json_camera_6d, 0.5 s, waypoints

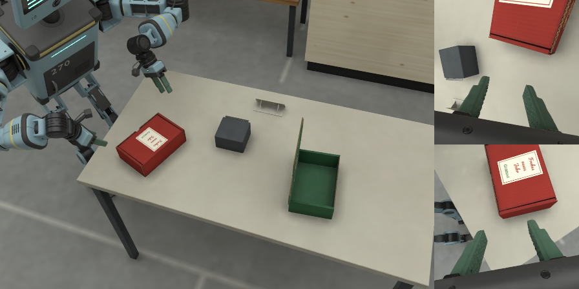R -440 -21 1633, 42 20 89, 73 50 -46, 60. L -211 -224 1801, 45 79 43, -59 -10 80, 50. Base. Camera 1445, -7 -62 -78
{"right": {"position": [-0.440, -0.021, 1.633], "rotation": [0.536, -0.841, -0.068, 0.731, 0.504, -0.460], "gripper": 0.060}, "left": {"position": [-0.211, -0.224, 1.801], "rotation": [-0.672, 0.611, -0.419, -0.590, -0.099, 0.801], "gripper": 0.050}, "base": [0.000, 0.000, 0.000]}

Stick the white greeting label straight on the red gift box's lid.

{"done": true}
